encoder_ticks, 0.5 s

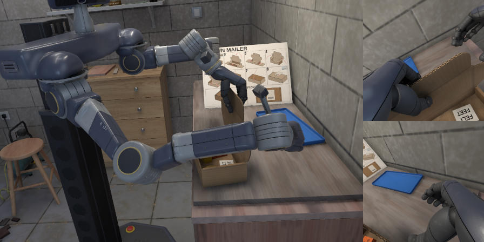R joints 25 71 -43 42 98 -84 -8, 623 -106 992, -42 64 -64, 84 54 0, 72, tips 15 3 124, 21 91 125, 4 90 125, -12 91 122, -27 92 108. L joints 16 93 -74 98 56 -100 95, 507 8 1032, 6 -17 -98, -95 -30 0, 1, tips 15 -35 125, 21 -51 125, 4 -52 126, -13 -53 122, -28 -63 110. Torso joints 527. Base. Camera 616 -858 1390, -29 87 -41, 96 28 -9
2328,2853,1558,2529,3162,1092,1957,72,15,3,124,21,91,125,4,90,125,-12,91,122,-27,92,108,2234,3103,1205,3165,2684,908,3125,1,15,-35,125,21,-51,125,4,-52,126,-13,-53,122,-28,-63,110,527,0,0,2048

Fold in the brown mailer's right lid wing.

2326,2855,1558,2523,3162,1092,1954,72,15,3,124,21,91,125,4,90,125,-12,91,122,-27,92,108,2237,3088,1192,3167,2669,918,3128,0,21,-76,102,18,-26,112,5,-41,119,-11,-41,118,-28,-49,110,527,0,0,2048
